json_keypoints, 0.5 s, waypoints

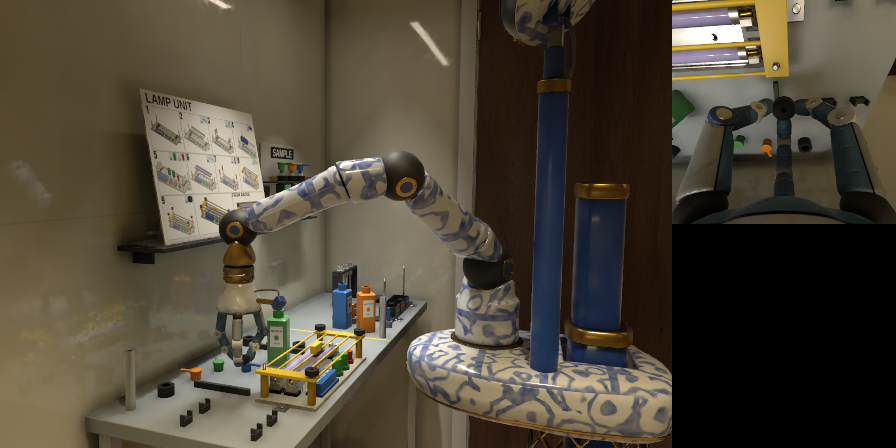R 498 346 84, 1 0 -100, 55 84 0, 18, tips 0 -21 146, 17 10 146, -9 5 142. Base. Camera -34 1228 430, 35 -93 -8, -94 -35 0
{"arm": {"points": [497.8, 346.3, 204.2, 488.1, 330.4, 84.1, 508.8, 362.0, 84.2], "thumb": [0.0, -20.9, 146.5], "index": [16.8, 10.3, 146.1], "middle": [-8.6, 5.2, 141.6]}, "base": [0.0, 0.0, 0.000]}

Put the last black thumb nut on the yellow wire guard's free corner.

{"arm": {"points": [474.2, 347.2, 220.2, 476.3, 335.4, 100.3, 471.5, 358.1, 100.2], "thumb": [0.0, -6.9, 140.5], "index": [5.7, -5.4, 138.1], "middle": [-5.6, 3.2, 140.6]}}
